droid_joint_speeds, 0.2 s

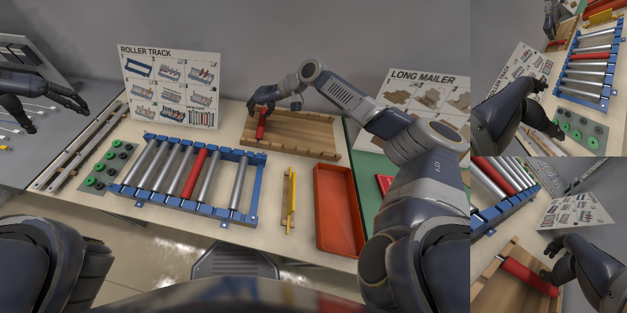R joints 34 81 -83 65 109 -59 -59, 611 -94 108, 18 8 -98, 20 97 12, 33, tips 15 23 124, 24 71 125, 6 71 125, -10 40 66, -21 39 60. L joints 80 86 -52 72 108 -106 -53, 414 449 264, 0 0 -100, -58 82 0, 96, tips 15 12 123, 21 -106 124, 4 -106 125, -13 -107 122, -28 -104 102. Torso joints 510. Base. Head 0 56. Camera 104 1 559, 56 0 -83, 0 -100 0

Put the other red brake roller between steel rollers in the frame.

[-0.15, -0.22, 0.12, -0.65, 0.07, -0.17, -0.62, 0.66, 0.000, 0.000, 0.000, 0.000, 0.000, 0.000, 0.000, 0.000, 0.000, 0.000, 0.000, 0.000, 0.000, 0.000, 0.000, 0.00, 0.00, 0.00, 0.00, 0.00, 0.00, 0.00, 0.00, 0.000, 0.000, 0.000, 0.000, 0.000, 0.000, 0.000, 0.000, 0.000, 0.000, 0.000, 0.000, 0.000, 0.000, 0.000, 0.000, 0.000, 0.000, 0.00, 0.00, 0.00]
